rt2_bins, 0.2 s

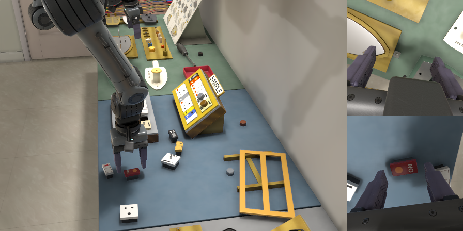R 161 -441 47, 0 0 -100, -100 -8 0, 62. L 292 357 151, 10 14 -99, 14 -98 -12, 94. Base. Camera 80 -1340 789, 19 82 -54, 97 -23 0

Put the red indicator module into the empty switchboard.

0 128 128 119 128 128 128 87 128 128 128 128 128 128 1 128 128 128
